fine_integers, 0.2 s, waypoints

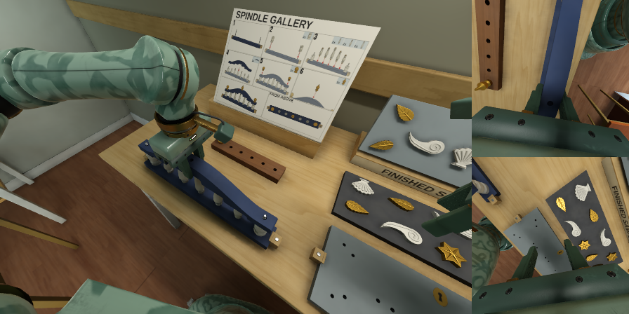R 357 -265 202, 0 0 -100, 75 -66 0, 53. L 401 161 137, 0 0 -100, -93 36 0, 30. Base. Head 13 50. Camera 194 17 451, 63 14 -76, 22 -98 0
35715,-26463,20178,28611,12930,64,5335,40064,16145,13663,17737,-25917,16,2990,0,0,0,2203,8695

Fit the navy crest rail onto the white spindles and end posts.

37192,-30717,19017,28598,12902,70,5335,40026,16116,13517,17741,-25909,-35,5390,-2,9,-2,2197,8696
